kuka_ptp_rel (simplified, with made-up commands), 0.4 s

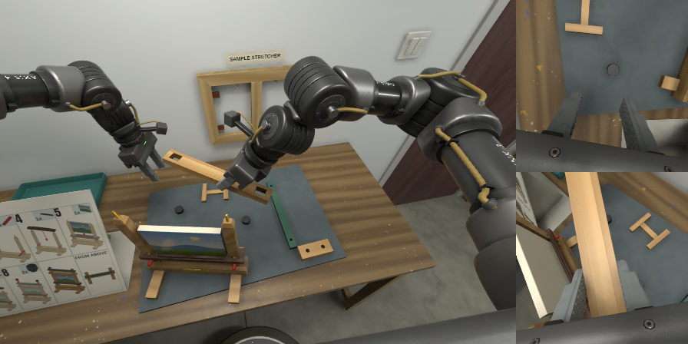R joints 88 21 -77 122 -70 -16 128, 470 16 296, 24 55 -80, 87 -49 -7, 36. L joints 105 23 -127 76 -54 29 -133, 615 230 196, -5 -19 -98, -99 17 1, 45. Torso joints 784. Base. Camera 129 -11 697, 66 -9 -75, -14 -99 0

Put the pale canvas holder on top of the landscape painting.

R: PTP_REL {A1 11.24, A2 -10.52, A3 -2.07, A4 -0.73, A5 1.02, A6 9.30, A7 2.66}
R: GRIP(27.8)
L: PTP_REL {A1 -9.19, A2 -3.68, A3 2.05, A4 -0.49, A5 -1.29, A6 -11.90, A7 2.09}
SET_torso({t1 -3.3})
